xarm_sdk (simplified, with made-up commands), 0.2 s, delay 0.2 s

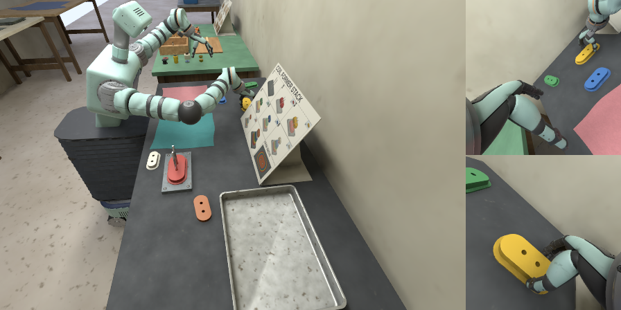R 709 -85 814, 0 12 -99, 100 0 0, 47, tips 13 9 105, 17 66 105, 4 71 105. L 501 176 985, 0 0 -100, -100 0 0, 81, tips 13 10 103, 18 -89 104, 3 -90 105. Base. Camera 486 -1089 1403, 11 73 -67, 99 -14 0
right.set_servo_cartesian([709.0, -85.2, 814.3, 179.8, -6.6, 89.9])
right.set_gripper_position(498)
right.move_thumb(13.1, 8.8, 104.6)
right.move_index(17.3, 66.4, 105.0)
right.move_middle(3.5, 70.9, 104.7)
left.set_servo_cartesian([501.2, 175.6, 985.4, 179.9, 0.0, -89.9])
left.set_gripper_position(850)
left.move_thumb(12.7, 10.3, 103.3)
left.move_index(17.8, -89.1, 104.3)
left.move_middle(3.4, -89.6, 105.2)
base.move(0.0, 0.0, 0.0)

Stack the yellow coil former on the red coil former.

right.set_servo_cartesian([708.6, -85.6, 849.7, 180.0, -6.7, 89.8])
right.set_gripper_position(341)
right.move_thumb(15.0, 36.0, 99.1)
right.move_index(16.8, 47.8, 101.2)
right.move_middle(3.6, 58.2, 102.7)
left.set_servo_cartesian([501.3, 175.5, 985.5, 179.9, 0.0, -89.9])
